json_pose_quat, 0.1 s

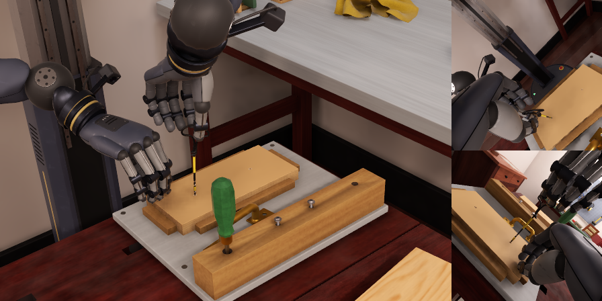R 431 -93 36, 36 14 -92, 87 32 39, 0, tips 16 41 124, 21 56 125, 4 56 125, -12 57 121, -28 58 110. L 474 -47 142, 0 0 -100, 98 -21 0, 24, tips 15 -28 124, 21 -66 125, 4 -68 125, -12 -65 121, -28 -67 109. Base. Camera 1218 -511 617, -71 49 -51, 60 80 -6
{"right": {"position": [0.431, -0.093, 0.036], "rotation": [0.111, 0.561, 0.804, 0.163], "gripper": 0.000, "thumb": [0.016, 0.041, 0.124], "index": [0.021, 0.056, 0.125], "middle": [0.004, 0.056, 0.125], "ring": [-0.012, 0.057, 0.121], "little": [-0.028, 0.058, 0.110]}, "left": {"position": [0.474, -0.047, 0.142], "rotation": [0.000, -0.776, -0.630, 0.002], "gripper": 0.024, "thumb": [0.015, -0.028, 0.124], "index": [0.021, -0.066, 0.125], "middle": [0.004, -0.068, 0.125], "ring": [-0.012, -0.065, 0.121], "little": [-0.028, -0.067, 0.109]}, "base": [0.000, 0.000, 0.000]}

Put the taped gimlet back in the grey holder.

{"right": {"position": [0.431, -0.093, 0.029], "rotation": [0.110, 0.562, 0.805, 0.158], "gripper": 0.013, "thumb": [0.015, 0.028, 0.126]}, "left": {"position": [0.475, -0.045, 0.138], "rotation": [-0.001, -0.776, -0.631, 0.001], "gripper": 0.018, "thumb": [0.015, -0.030, 0.125], "index": [0.021, -0.061, 0.125], "middle": [0.004, -0.064, 0.126], "ring": [-0.012, -0.060, 0.121], "little": [-0.028, -0.062, 0.109]}}
